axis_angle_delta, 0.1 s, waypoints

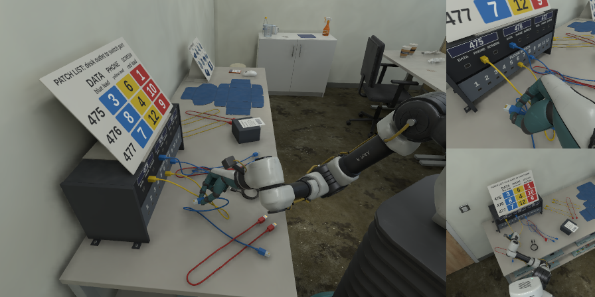R 451 -451 137, 64 -8 -76, -12 -99 0, 3, tips 19 33 124, 16 57 126, 7 45 62, -10 43 56, -22 42 51. Base. Camera 647 26 683, -39 -71 -58, -87 48 0

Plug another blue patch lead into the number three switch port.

position: -0.3 -2.1 -0.5; rotation: 0.01 0.00 -1.00 9.5; gripper: 0.0; thumb: -0.1 1.0 -0.3; index: 0.2 -1.1 -0.3; middle: 0.0 -0.1 0.1; ring: 0.0 0.0 0.0; little: 0.1 -0.1 0.1
base: 0.0 0.0 0.0
